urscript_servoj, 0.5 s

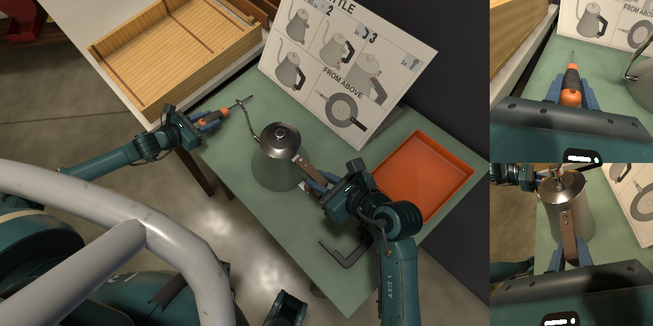R joints 9 23 -16 115 -121 73 -38, 436 -80 122, 32 72 -61, 92 -40 0, 22. L joints 11 53 -40 95 -166 7 36, 530 266 40, 83 -38 -40, -42 -91 -1, 32. Torso joints 405. Base. Camera 181 -96 782, 32 26 -91, 42 -90 -11
servoj([0.1572, 0.3957, -0.2784, 2.0020, -2.1050, 1.2795, -0.6677]) # right
rq_move(205) # right
servoj([0.1925, 0.9184, -0.7064, 1.6535, -2.8935, 0.1163, 0.6202]) # left
rq_move(181) # left
set_torso([0.405])
set_base([0.000, 0.000, 0.0000])

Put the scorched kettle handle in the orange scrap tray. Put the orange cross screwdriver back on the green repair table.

rq_move(255) # right
servoj([0.1738, 0.8805, -0.6984, 1.5996, -2.7588, 0.0955, 0.4539]) # left
rq_move(140) # left
set_base([0.000, 0.000, 0.0001])
